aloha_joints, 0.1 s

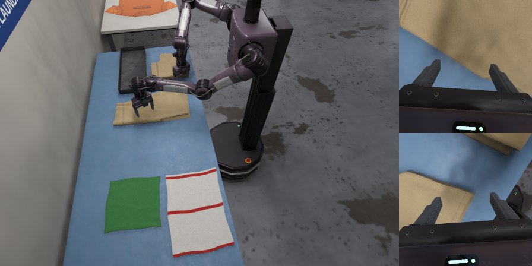R joints 104 31 -125 112 -64 -3 47, 420 -155 83, 5 -9 -99, -85 -52 0, 90. L joints 48 -8 -11 48 23 -97 111, 658 123 84, 0 0 -100, -86 -52 0, 91. Torso joints 756. Base. Camera 429 1094 1105, -6 -60 -80, -99 11 0
[0.841, -0.142, -0.193, 0.835, 0.407, -1.691, 1.943, 0.83, 1.819, 0.535, -2.189, 1.953, -1.118, -0.045, 0.812, 0.81, 0.756, 0.000, 0.000, 0.000]

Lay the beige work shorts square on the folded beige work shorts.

[0.844, -0.142, -0.189, 0.827, 0.405, -1.688, 1.942, 0.83, 1.817, 0.530, -2.187, 1.948, -1.119, -0.042, 0.813, 0.81, 0.756, -0.013, -0.022, 0.055]
